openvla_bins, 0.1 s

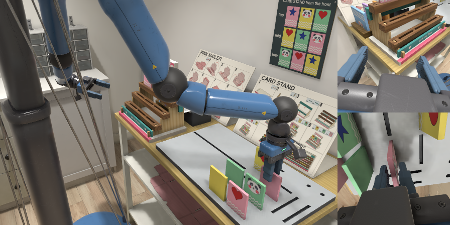R 318 193 890, 1 90 44, 85 -24 47, 22. L -332 -110 1466, 95 30 -5, -22 59 -77, 94. Base. Camera 666, -1 -90 -44

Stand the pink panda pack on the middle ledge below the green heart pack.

128 128 128 128 128 128 19 128 128 128 128 128 128 255 128 128 128
